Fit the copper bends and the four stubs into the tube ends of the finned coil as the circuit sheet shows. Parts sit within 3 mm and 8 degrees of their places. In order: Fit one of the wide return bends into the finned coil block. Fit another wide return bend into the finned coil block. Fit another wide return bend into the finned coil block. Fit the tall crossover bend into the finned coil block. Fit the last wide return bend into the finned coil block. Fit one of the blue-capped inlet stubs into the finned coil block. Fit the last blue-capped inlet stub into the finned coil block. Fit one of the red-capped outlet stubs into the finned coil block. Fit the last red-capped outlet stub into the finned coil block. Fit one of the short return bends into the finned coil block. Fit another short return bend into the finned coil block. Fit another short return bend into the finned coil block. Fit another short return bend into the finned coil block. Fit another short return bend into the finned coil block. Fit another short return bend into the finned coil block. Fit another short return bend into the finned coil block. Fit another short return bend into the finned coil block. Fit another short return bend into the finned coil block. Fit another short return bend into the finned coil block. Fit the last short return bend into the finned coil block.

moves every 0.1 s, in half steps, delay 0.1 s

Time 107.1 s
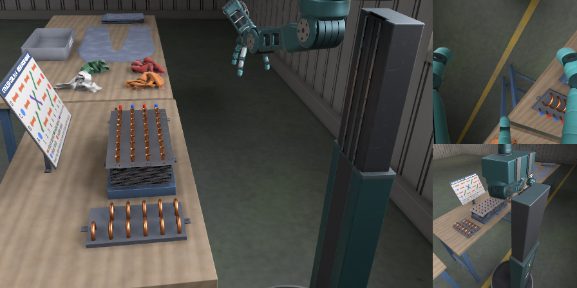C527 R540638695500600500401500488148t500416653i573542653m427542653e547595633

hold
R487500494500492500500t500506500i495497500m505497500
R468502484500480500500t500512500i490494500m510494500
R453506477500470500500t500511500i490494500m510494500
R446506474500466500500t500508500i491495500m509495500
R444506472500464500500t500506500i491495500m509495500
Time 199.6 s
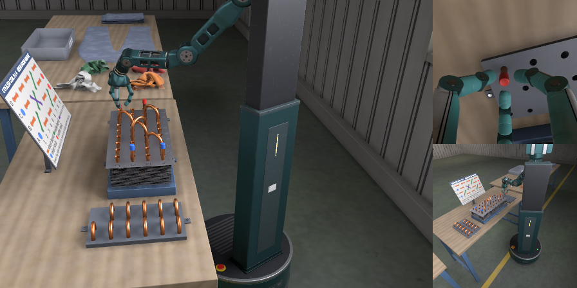C527 R399700734500600500582500443030t500477652i520512653m480512652e478632717

hold
hold
R500500500
Rt500503500i496498500m503498500
Rt500505500i495497500m504498500
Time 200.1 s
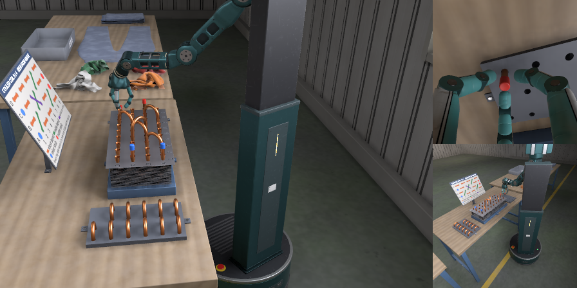C527 R399702734500600500582500442030t500477652i520512653m480512652e478632717

R500500500i495497499m504498500
Rt500505500i495497499m504498500
Rt500505500i495497500m504498500
Rt500505500m504498500
Rt500505500i496498500m504497500
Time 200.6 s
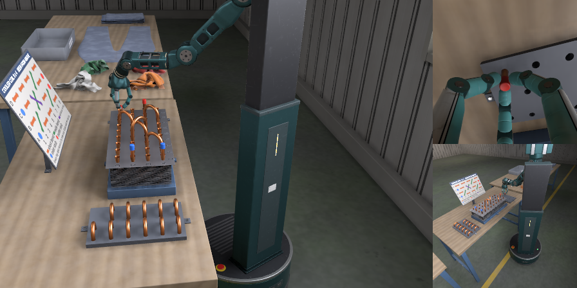C527 R399702734500600500582500442014t500485652i513507653m486508653e478632717

Rt500501499i498499499m502499499
Rt500504497i493496496m507496496
R500502500t500508495i488493493m512493493
R500496498t500511495i486492492m514492492
R501476496
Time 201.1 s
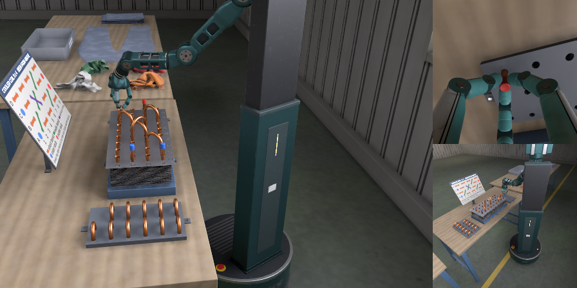C527 R399702734500600500582500442010t500487652i511506652m487507652e478632717

R506458489502498500500
R514452468502496500500t500509495
R524452445500492500500
R529452428500490498500
R531452420500490498500
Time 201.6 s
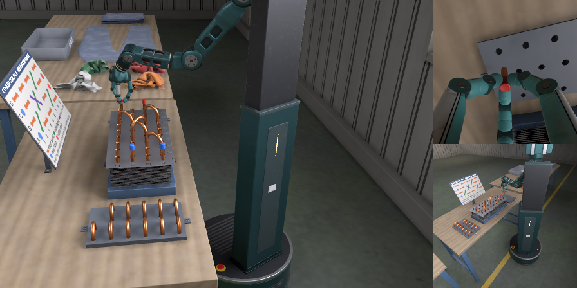C527 R403690726499600501584501446010t500487652i511506652m487507652e483636714

R531452416498490498500
R533452417498490498500
R533452417500490500500
R533452417500488500500
R533452417498488498500
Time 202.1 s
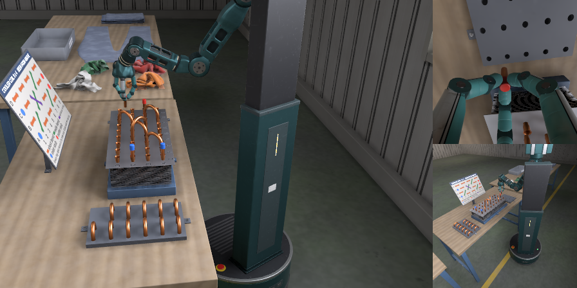C527 R411678705499600501588501453010t500487651i511506652m487507652e490640705

R533454419498490498500
R530460424500492498500
R527468432500492498500
R523476441498492498500
R519484451498494500500
